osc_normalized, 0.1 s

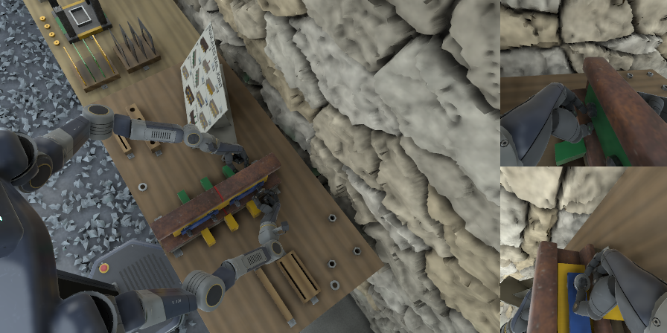R 655 -49 79, 0 100 4, 87 2 -50, 16, tips 16 25 107, 17 68 108, 6 45 63, -10 43 56, -22 42 51. L 640 57 88, 0 -71 -71, -100 -1 0, 9, tips 15 -30 124, 15 -64 125, 6 -43 75, -10 -40 66, -21 -39 60. Base. Camera 321 -342 1286, 27 30 -91, 83 -55 7

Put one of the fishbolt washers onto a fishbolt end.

[0.000, 0.025, -0.003, 0.000, 0.000, 0.000, 0.97, 0.000, 0.000, 0.000, 0.000, 0.000, 0.000, 0.000, 0.000, 0.000, 0.000, 0.000, 0.000, 0.000, 0.000, 0.000, 0.000, 0.000, 0.000, 0.000, 0.000, 0.000, 0.81, 0.000, 0.000, 0.000, 0.000, 0.000, 0.000, 0.000, 0.000, 0.000, 0.000, 0.000, 0.000, 0.000, 0.000, 0.000, 0.000, 0.000, 0.000]
